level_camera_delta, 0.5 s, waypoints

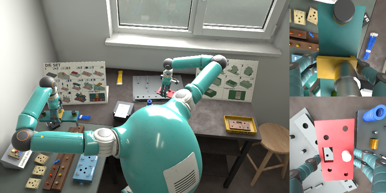R 158 1112 1199, 0 100 -1, -45 -1 -89, 64, tips 0 -43 146, 12 38 146, -12 38 147. L -465 990 869, 0 100 0, -2 0 100, 65, tips 0 41 145, 12 -41 146, -12 -41 146. Base. Camera 1979, 1 69 72, 100 -1 0

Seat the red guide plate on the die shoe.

R471500511500496500485t500526495i500479496m500479496 L500496500500499499485t500453481i500540489m500541487 B489497477
